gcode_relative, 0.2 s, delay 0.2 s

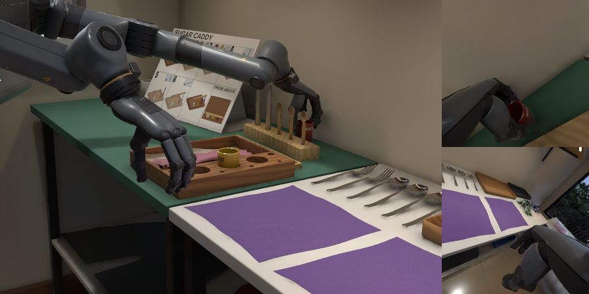R 507 -368 946, 0 -1 -100, 91 -41 1, 55, tips 16 11 124, 27 82 125, 6 83 125, -16 83 121. L 793 353 856, 3 2 -100, -81 -59 -4, 42, tips 16 -17 123, 26 -75 124, 6 -76 125, -13 -40 61. Base. Camera 646 -1252 1264, -5 96 -29, 100 6 2

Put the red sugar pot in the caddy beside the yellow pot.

T1 G91 G1 X0.0 Y0.0 Z0.0 A0.0 B0.0 C0.0 S55.8
T2 G91 G1 X-0.8 Y-0.2 Z4.1 A0.0 B0.0 C0.0 S27.3
T2 M100 (ring) 0.0 -0.5 -0.9
